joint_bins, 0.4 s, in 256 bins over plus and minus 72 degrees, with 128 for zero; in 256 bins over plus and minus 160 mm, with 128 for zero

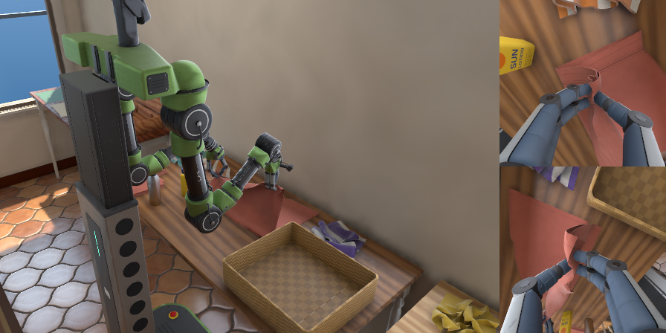R joints 1 1 127 18 -91 157, 484 -193 1030, 0 0 -100, -88 -47 0, 0, tips 0 -21 143, 12 -4 143, -12 -5 143. L joints 2 -6 114 19 -73 151, 484 198 919, -1 0 -100, 88 -47 -1, 1, tips 0 23 144, 12 4 144, -12 5 144. Torso joints 708. Base. Camera -525 -1217 1920, 57 66 -48, 76 -65 1

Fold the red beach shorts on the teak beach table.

128 127 129 128 128 128 0 128 128 128 128 128 128 128 128 128 128 127 129 128 128 128 0 128 128 128 128 128 128 128 128 128 128 158 128 128
